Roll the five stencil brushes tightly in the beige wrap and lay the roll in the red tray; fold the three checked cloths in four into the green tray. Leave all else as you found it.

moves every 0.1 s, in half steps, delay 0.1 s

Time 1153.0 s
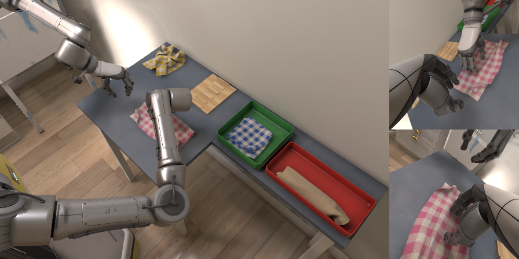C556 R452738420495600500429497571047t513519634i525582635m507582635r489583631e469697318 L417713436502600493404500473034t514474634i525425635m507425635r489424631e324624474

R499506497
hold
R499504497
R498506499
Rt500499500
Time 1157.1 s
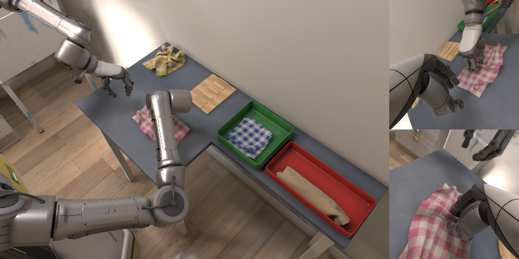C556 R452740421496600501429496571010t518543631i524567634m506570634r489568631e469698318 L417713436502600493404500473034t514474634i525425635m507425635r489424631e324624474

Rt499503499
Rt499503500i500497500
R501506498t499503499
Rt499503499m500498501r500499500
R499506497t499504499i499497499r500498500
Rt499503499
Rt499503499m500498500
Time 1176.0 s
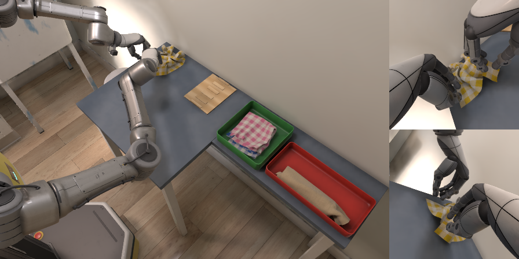C556 R443729488514591540490461592007t517539634i525561636m507562635r489563631e445702358 L429731506519598508419520445002t518456632i524439634m506436635r489435631e324644478

R497502501 Li501497501
R501498496500500500500 Lm500501500
hold
hold
hold
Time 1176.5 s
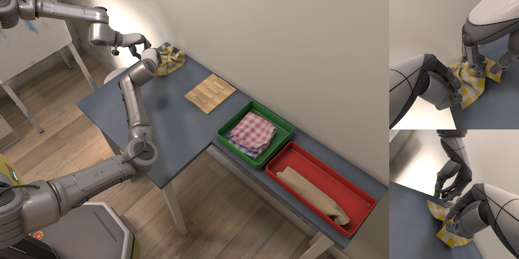C556 R442730490515590541490460591007t517539634i525561636m507562635r489563631e444703358 L430732507519598508419521445010t516462634i525436635m506436635r489435631e324645478

hold
hold
R502498494 L501496492
hold
R501498496
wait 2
R500502500 L499504497
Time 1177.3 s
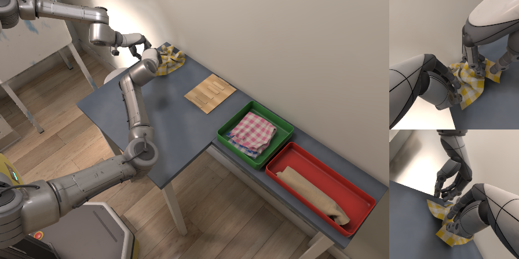C556 R443731489515590541490460591007t517539634i525561636m507562635r489563631e444703358 L430731507519598508419521445010t516462634i525436635m506436635r489435631e324645478

R501508503 L501510498
R502516507 L503516499
R502520507 L504520500
R501520503 L503520499
R500518500 L501518498
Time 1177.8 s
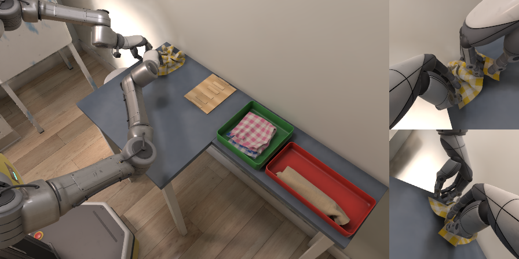C556 R443735491515590541490460591007t517539634i525561636m507562635r489563631e442703359 L431736507519598508419521445010t516462634i525436635m506436635r489435631e326648478

R499514497 L499512497
R499510497 L500508496
hold
hold
R500498496
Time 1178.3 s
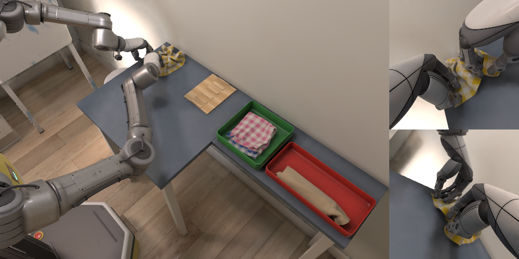C556 R443738491515590541490460591007t517539634i525561636m507562635r489563631e441705360 L431738507519598508419521445010t516462634i525436635m506436635r489435631e327649478

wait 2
L500500496
R499500497 L500502496
R499502497 L500504496
hold
L499504497t500501500
R501502498
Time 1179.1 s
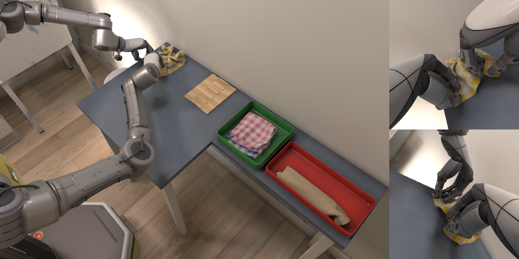C556 R443738491515590541490460591006t517539634i525561636m507562635r489563631e441705360 L431739507519598509419521445009t517461634i525436635m506436635r489435631e327650478

R501504498 Lt500502500
L500504496t499503501
R499504497
hold
Rt499497501 Lt499504501
hold
Rt499496501
R501502498494502504500
R503502499485504512500t499495501 L498504495502500501500t499505501
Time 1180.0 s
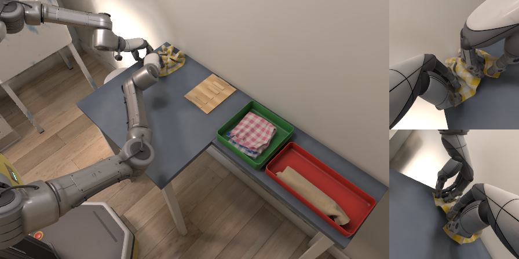C556 R443738491515590541490460591004t517541634i525561636m507562635r489563631e441704360 L431739507519598509419521445009t517461634i525436635m506436635r489435631e327650478

R503502499477506515500 L496504492
R503502499475508516500t499493502i500501500
R502500490479510516500t498492502 L495504490t499506502
R499500478489512511500t498491502 L491504484
R499502468495512509500t498491502i500501500m500501500r500501500 L487504478
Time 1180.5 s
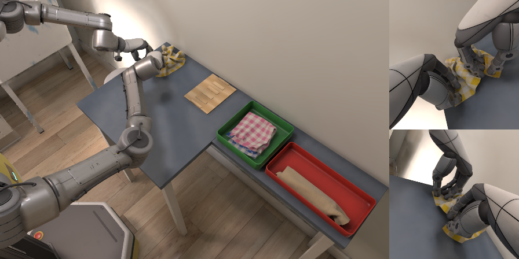C556 R444739490505597524500476597005t517541634i525562636m507562635r489563631e441697364 L430739507519598509419521445009t517461634i525436635m506436635r489435631e326650478

R500502466497512507500r500500501 L485506477t499507502
R500504466497514507500t498490502i500501500m500502500r500501500 L485506477
R499504468498514506500m500501500 L487506478t499507501
R501504475499510504500 L489506483t499508501
hold
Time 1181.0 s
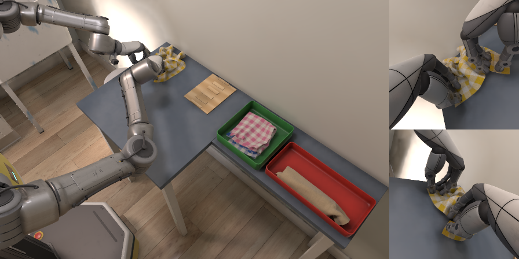C556 R443738482501598522513478597010t516538634i525563636m507564635r489564631e444703358 L427738501519598509419521445009t517461634i525436635m506436635r489435631e322650479

R502504494
Lt499508501
Li500499500m500499500r500499500
R501504492504504500500t498490501i500502500m500502500r500502500 L498504493t498511501i500497500m500498500r500498500
R504504484511508498500t498491501i500501500m499500500r500500501 L498502489503502499500t498510502i500498500r500499500
R503504480516510497500t498488501i500503500m500503500r500503500 L497502486t498513502i500496500m500496500r500496500
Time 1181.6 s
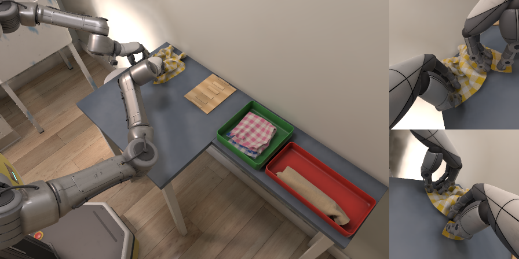C556 R443738481501597523515477596012t516536634i525564635m507565635r489565631e444705356 L427738501519598509419521445014t516465634i525435635m506435635r489434631e322650479

R504502478518510496500t498490501i500501500m500501500r500501500 L494504487501500496500t498510502i500499500m500498500r500498500
R505504474514512497500t498487501i500504500m500504500r500504500 L493504485t498512501i500496500m500496500r500496500
R507506469505514498500t498490501i500501500m500501500r500501500 L491506479t498509501i500499500m500499500r500499500
R507506464500514500500t498487501i500504500m500504500r500504500 L489506477502500501500t498511500i500496500m500497500r500497500
R510504463497514501500t498488501i500501500m500501500r500501500 L489506477t499509500i500499500m500499500r500499500
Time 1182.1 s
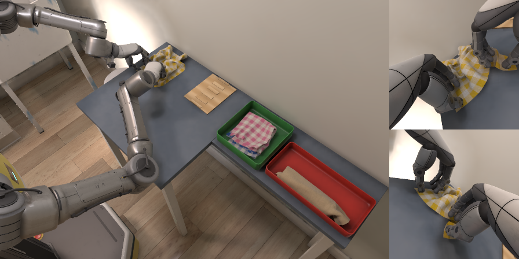C556 R444738475507594532524467591019t516533634i525567635m506568635r489568631e443714348 L426738497521597510420523445023t515470635i525431635m506431635r489430631e319651479

R510504463497514501500t497485501i500504500m500504500r500504500 L489504477t498511500i500497500m500496500r500496500
R510506463496516500500t498488501i500502500m500502500r500502500 L489504477m500498500r500498500
R510504463496516500500t498486501i500504500m500504500r500504500 L489504477t498509501i500497500m500497500r500497500
R511504464496516500500t498487501i500502500m500502500r500502500 L490506475i500497500m500498500r500498500
R512504462497514501500t498486501i500504500m500504500r500504500 L490506475t499508501i500497500m500497500r500497500
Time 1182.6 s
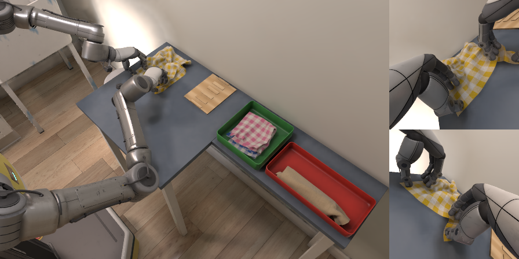C556 R446738467509595528536470588030t515526634i525572635m506572635r489573631e442718344 L423738492521597511420524445033t514476634i525427635m506427635r489427631e316652480

R512504462497514501500i500502500m500502500r500502500 L488504476t499507501
R512504462498516499500t498487501i500503500m500503500r500504500 L489504477t499508500i500498500m500497500r500497500
R510506463498516499500i500502500m500502500r500502500 L489504477t499507500
R509506471498512499500t498490501 L492504482m500499500r500499500
Rt499491501 L495504490t499505501
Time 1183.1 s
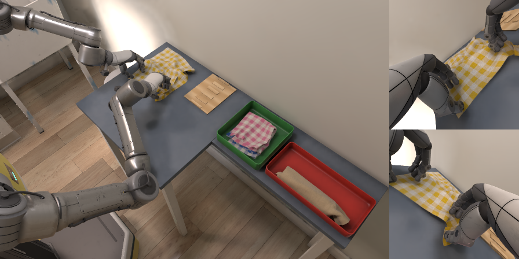C556 R448737458512596525548472583038t514522634i525576636m506576635r489577631e442722339 L421737487521597511420523445039t514479634i525424635m507423635r489423631e314652480

R503506493t499492501 Lt499503501
Rt500502500i500497500m500499500r500497500 Lt500502501
R501506496500500500500t501508499i499495499m500497499r500494500 L499506497
R503506497t501510498i499495499 Lt500501501
Rt500506499r500495500
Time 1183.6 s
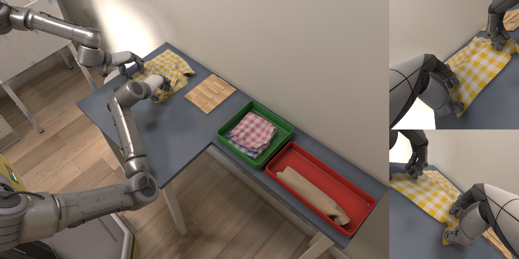C556 R449738457512596524549474583028t515528633i524572635m506574635r489572631e442722339 L421737486521597511419523445038t514478635i525424635m507423635r489423631e314652480

Rt500502500m500499500 Lt500501500
Rt499498501 Lt500501500
Rr500498500 Lt500500499
R502500494500498500500t499497501i501501501r500499500 Lt500501500i500499500
R502502488500490500500t499496501i501503501m500501501r500503500 L497504497t500500501
R504502484500486500500t499494501i501505501m500503501r500507500 Lt500501501
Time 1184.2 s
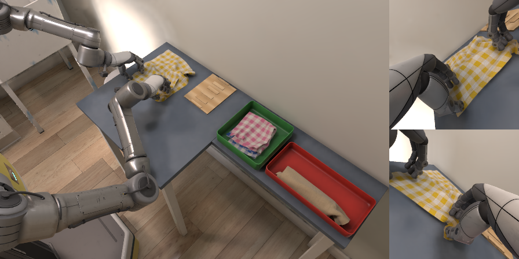C556 R449738456512596524548473584025t515531633i525572635m506573635r489569632e443722338 L420738486521597510419523445037t514477634i525423635m507423635r489423631e314652480

R505502481500484500500t499493501i500505500m500504501r500508500 L496504494
R505502481500482500500t499492501m500503500r499507500 L496504494500500500500
R505504481500482500500t499492501 L496504494
R505504481499482502500t498491501i500501500m500501500r499503499 L496504494t499504500m500499500r500499500
R503504480499482502500t498490501 L496506494
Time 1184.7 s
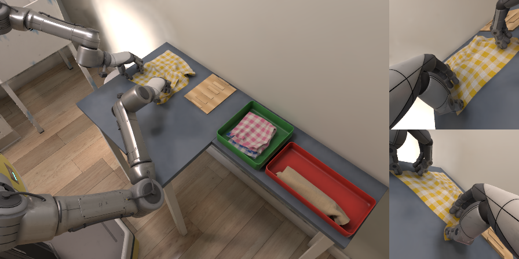C556 R450738452508596525534474590032t515529633i525577635m506577635r489579632e448720332 L420738485521597510420523445035t515474634i525423635m507423635r489423631e313652480

R504504482500486500500t498489502 L496504494t499505500
Rt498489502 L498504495499500502500
Rt498489502r500499500 Lt499506500
Rt498488501 Lt499506500
R501506496 Lt499507501
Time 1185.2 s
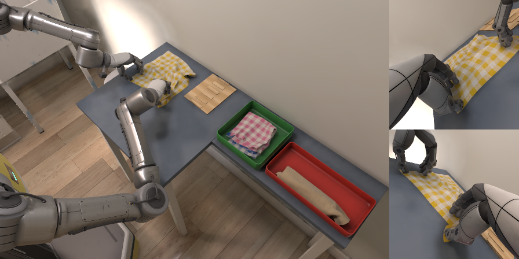C556 R450738450506597525527474593035t515526634i525578635m506577635r489580631e450719329 L419738485520597510419522445036t515475633i525423635m507422635r489422631e313652480

R502506494500494500500r500498500
R507506492500480500500t498489501r500498501
R512506490500470500500t499497501i500499500m500499500
R516504487500466500500t500504499i500497499m500498499r500495500 Lt499506501
R514506486500466500500t501510498i499494499m500497499r500494500 L498504499t499506501
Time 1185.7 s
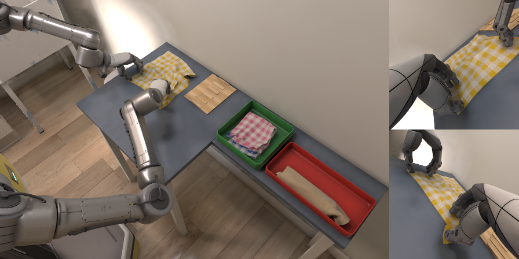C556 R452738448500597525507475597032t515528633i525576635m506576635r489576631e457714326 L419738485520597510419522445037t514476634i525423635m507422635r489422631e313652480

R509504486500468500500t500499500i500499500m500499500r500500499 Lt499506501
R506500485499470502500r500502500
R504498484499470502500t498492502 L496504499
R506502483500470500500 L496502499
R506502483500470500500
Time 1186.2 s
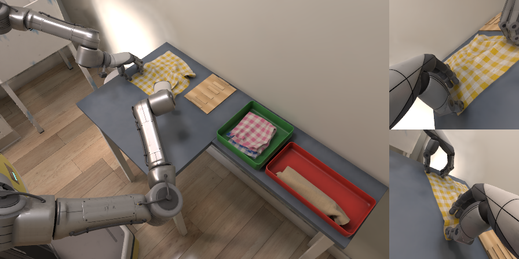C556 R453738445495597524484475596030t515529633i525575635m506576635r489576631e465704322 L419738485520597510419522445038t514477634i525423635m507422635r489422631e313652480

R505502487497476501500t499494501
hold
R501502496500496500500t499493501 Lt499504500
Rt499492501 Lt499503500
Rt499492502
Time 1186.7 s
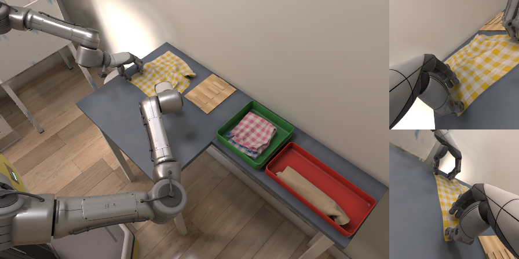C556 R453738444492597522474476594032t515527634i525575635m506576635r489576631e467699322 L419738485520597510419522445039t514478634i525423635m507422635r489422631e313652480

R499504497 Lt500502500
R499500497t499492501 Lt500503500i500499500
R496494499t499492501 L500504500499498502500
R497488501500508500500t499491501i500501500m500501500r500501500 L500504500499496504500i500499500m500499500r500499500
R501486503496520500500 L500504500498496506500
R503488503494532500500t500500499i500502500m500502500r500502500 L500504500498498506500i500499500m500499500r500499500
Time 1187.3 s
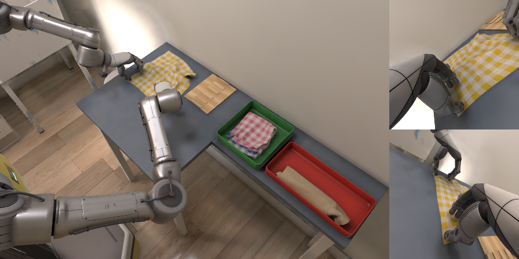C556 R453736444493597521480478595041t513519635i525576635m506576635r489577631e467699322 L419738485518598509420519443040t514478634i525422635m507422635r489421631e314651480

R502490505494536500500t501504499m500501500r500501500 L502502501499498504500m500499500r500499500
R502494505494536498500i500502500m500502500r500501500 L500502500499498504500i500499500m500499500r500499500
R505496504494536498500m500501500 L500504500499496504500
R506498502494536500500m500502500r500502500 L500504500497496503500t500503500i500499500m500499500r500499500
R506500500493536502500i500501500m500501500 L500504500496496505500
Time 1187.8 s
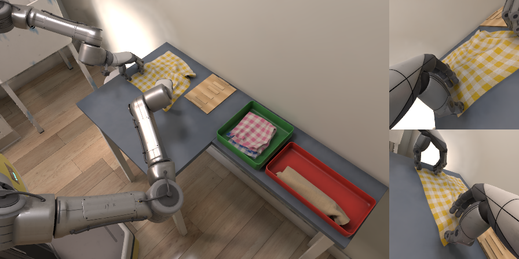C556 R455735445499599517508483598040t514522634i525578635m506578635r489578631e463705325 L420738485514599508421516441043t514479634i525421635m507421635r489420631e317650480

R506502502493536502500t500499500i500502500m500501500r500502500 Li500499500m500499500r500499500
R508502501492536499500m500501500 L500502500499498504500
R508502501493536502500t500498500m500502500r500501500 L500502500498498506500i500499500m500499500r500499500
R509502499493534502500i500501500r500501500 L502502501496496505500
R507504498493534502500t500498500i500501500r500502500 L500502500497496503500t499503501i500499500m500499500r500499500
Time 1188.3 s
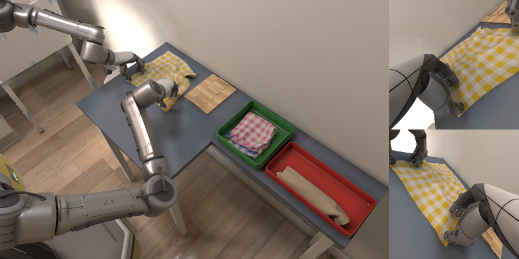C556 R458736445501599510542490590044t514521634i525580635m506581635r489581631e458709331 L420739486509600504422510439045t514480634i525419635m507419635r489419631e319649479

R507502498493536502500i500501500m500501500 L500502500499496504500
R505502498495528502500r500501500 L500502500499498504500
R503500499497514501500
hold
hold
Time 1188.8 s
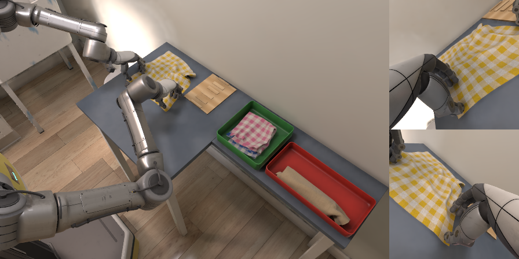C556 R459737445501600506559494581046t514520634i525581635m506582635r489582631e455710336 L420739486506600503423507437046t513481635i525419635m507418635r488418631e321649479

R499498497
Lt500501500
hold
hold
hold
R500500500
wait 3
R499500497
R499502497500498500500 L499502497500500500500t500500499
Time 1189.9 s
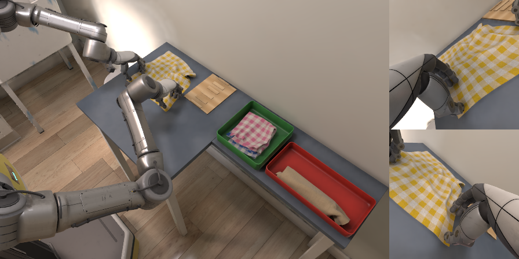C556 R459737445501600506559494581046t514520634i525581635m506582635r489582631e455710336 L420739486506600503423507437046t513481634i525419635m507418635r488418631e320649479

R498504499497498501500 L499502497499500502500
R498504499497498501500
R498504499497496501500 L501502498497502501500
R498504499497496501500 L501502498497502501500
R498502499 L501502498499500502500t500501501
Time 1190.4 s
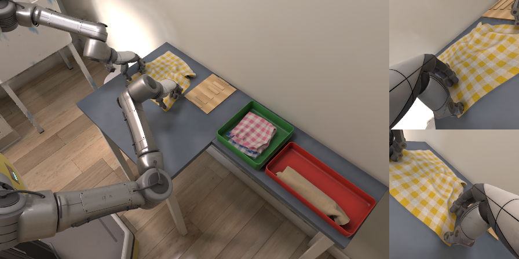C556 R459738445500600504557496582046t514520634i525581635m506582635r489582631e455710336 L420739486505600501422504437046t514480633i525419635m507418635r488418631e321649479

R499502497499498502500 L501500498499500502500
R499500497 Lt500500501
L499502497
hold
hold
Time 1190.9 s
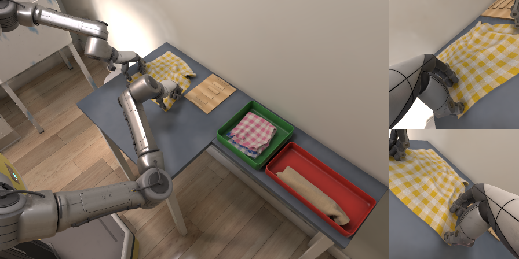C556 R458739445499600503556498583046t514520634i525581635m506582635r489582631e455710336 L420739486503600500422503437045t514480634i525419635m507418635r488418631e321648479

R501500498
R501504498
R499506497 L499504497
R499508497 L499506497
R499510497
L500506500
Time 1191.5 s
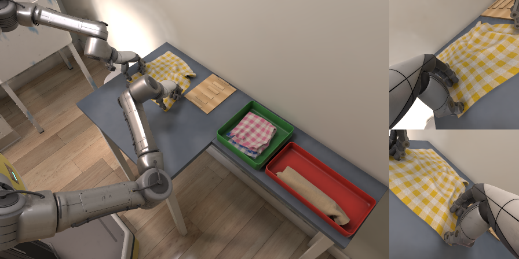C556 R458739445499600503556498583045t514520634i525581635m506582635r489582631e454710336 L420739486503600500422503438045t514479634i525419635m507418635r488418631e322649479

R501508498 Lt500502500
hold
hold
L499508497
L499506497
R499506497 Lt500501501
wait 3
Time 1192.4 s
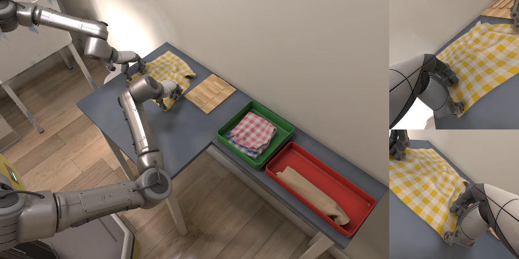C556 R458739445499600503556498583045t514520634i525581635m506582635r489582631e454710337 L420739486503600500422502438045t514480634i525419635m507418635r488418631e322649479

Rt500499500
R501508498501500498500 L500506500502500501500t500502500
R500508500499500497500 L500506500501500503500
Rt500499501
R499506497t500499501
L499506497
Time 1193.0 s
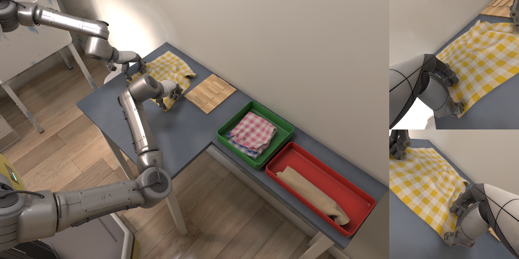C556 R458739445500600502556498583045t514520634i525581635m506582635r489582631e454710337 L420739486502600500422501438046t513480634i525419635m507419635r488418631e323648479

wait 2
R501508498t500501500i500499500m500498500r500498500 Lt500499500i500501500m500501500r500501500
Rt500505500i500498500m500499500r500495500 Lt500496500i499502500r500505500
Rt501509498i500496499m500498499r500494500 L498508499t501491499i499505500m500502500r500506500
Rt501513498i499494499m500497499 Lt501488498i499506499m500503499
Rt501513497i499494499m500496499r500497500 Lt501487498i500506499m500504499r500503500
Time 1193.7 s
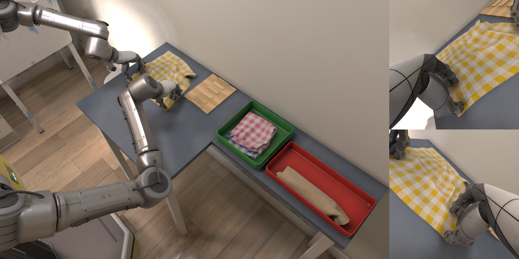C556 R458739445500600502556498583035t515527633i525577635m506579635r489577631e454710337 L420739486502600500422501438036t515474633i524423635m507421635r489424631e323649479

Rt500509499i500495500r500498500 Lt500491499i500505499m500504500r500503500
Rt499504500m500497500r500497500 L499504497t499497500i500502500r500503500
R499506497t499499501i500499501r500497500 L497504497t499501501r500503500
Rt499497501r500496500 L499506497t499503501m500501501r500503500
R499508497t499496501 Lt499504501r500503500
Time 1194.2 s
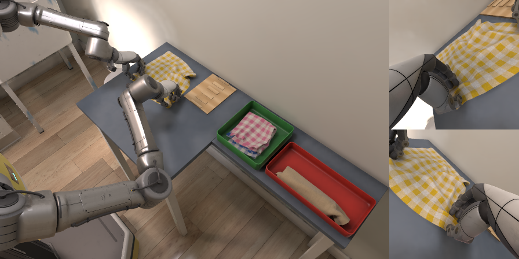C556 R458739446500600503556498583023t516535632i524573635m506575634r489572631e454710337 L420740486502600501422502438025t516467633i524427635m507425634r489428631e323649479

Rt499496501m500499501r500498500
Rt499495501i501502500m500500501r500501500 Lt499505501i500499501r500499500
Rt498492502i501503501m500501501r500505500 Lt499507502i501497501m500498501r500495500
Rt498491502i501504501m500502501r500507500 L496508499t499508502i501496501m500497501r500493500
Rt498490502 Lt499508501
Rt498490502i500503500 Lt498509501i500497500
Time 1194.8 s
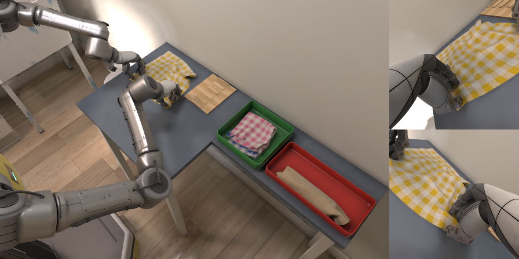C556 R458739446500600503556497583028t516532633i525575636m506576635r489576631e454710337 L420739486502600501422502438029t515469633i525424635m507425635r489424631e323649479

Rt498489501m500502500 L498508499t498510501m500498500
Rt498489501i500502499 Lm500497500
R500508496i500499500m501500500r500498500 Lt499504501m500499500r500502500
Rt499496501 Lt500497500i500503500m500502500r500505500
Rt500504500i499496500m500498500r500495500 L497506497t500492499i499506499m500504500r500505500
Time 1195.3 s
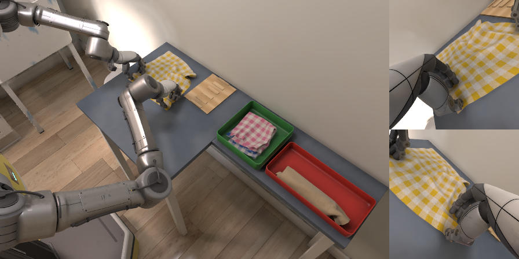C556 R458739446500600502556498583035t514525633i525576635m507577635r489576631e454710337 L420739486502600500422502438034t515473634i525423635m507423635r489425631e323649479

Rt501511499i499494499m499497499r500495500 Lt501487497i499508498m500505499
Rt501514497i499493498m499496499 Lt501488497r500502500
Rt501513497i500494498m500496499r500497500 Lt500492498i500504499r500502500
Rt500507498i500496499r500497500 L498504499t499499500r500502500
R499506497t499500500i500499500 Lt499502501i500500501m500500501r500502500
